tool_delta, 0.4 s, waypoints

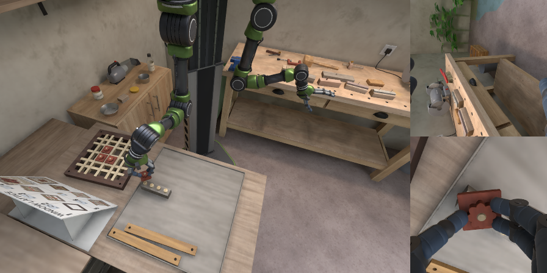R -248 774 449, 6 100 2, 92 -6 40, 23, tips 0 -20 145, 12 20 146, -12 21 146. L 711 694 904, 87 42 -27, -40 91 12, 126, tips 0 75 145, 12 -74 147, -12 -74 147. Base. Camera 882, 3 75 66, 100 -4 0

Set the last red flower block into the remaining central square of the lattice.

R649427495501498546485t500515494i500488496m500487496 L500500500i500500500m500500500 B500500500
